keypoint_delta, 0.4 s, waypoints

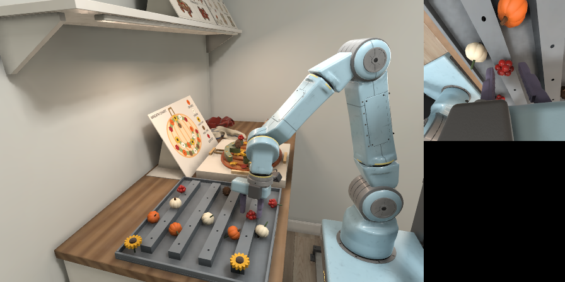R 112 448 636, -7 99 -12, -86 0 51, 38. Base. Camera 1363, -1 34 94, 100 4 0

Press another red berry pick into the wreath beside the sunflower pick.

R498512502500500500500500500 B500500500
